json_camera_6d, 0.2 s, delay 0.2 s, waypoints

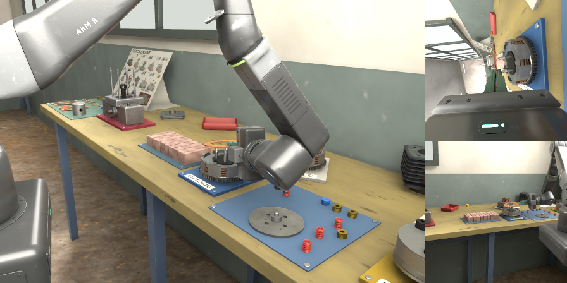R 49 13 815, -34 -12 93, 3 99 14, 2. Base. Camera 360, 2 -95 -31
{"arm": {"position": [0.049, 0.013, 0.815], "rotation": [0.940, -0.081, 0.330, 0.035, 0.989, 0.143], "gripper": 0.002}, "base": [0.000, 0.000, 0.000]}

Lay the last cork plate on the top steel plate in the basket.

{"arm": {"position": [0.049, 0.027, 0.820], "rotation": [0.939, -0.079, 0.335, 0.033, 0.990, 0.139], "gripper": 0.000}, "base": [0.000, 0.000, 0.001]}
